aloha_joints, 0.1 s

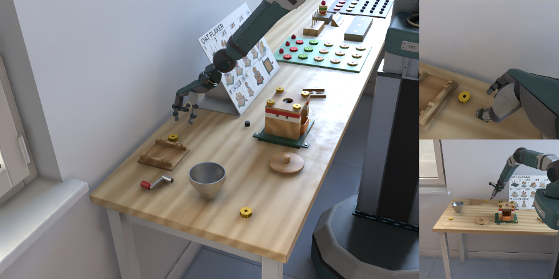R joints 66 78 60 1 42, 396 -666 49, 44 0 -90, -14 -99 -7, 27, tips 15 18 125, 15 76 126, 6 44 74. Torso joints 756. Base. Camera 1567 48 849, -74 -39 -54, -44 90 -5
[1.148, 1.355, 1.054, 0.022, 0.734, 0.28, 0.015, 0.018, 0.125, 0.015, 0.076, 0.126, 0.006, 0.044, 0.074, 0.756, 0.000, 0.000, 0.000]

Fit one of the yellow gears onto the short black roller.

[1.117, 1.411, 0.927, 0.092, 0.737, 0.28, 0.015, 0.018, 0.125, 0.015, 0.075, 0.126, 0.006, 0.044, 0.074, 0.756, 0.000, 0.000, 0.000]
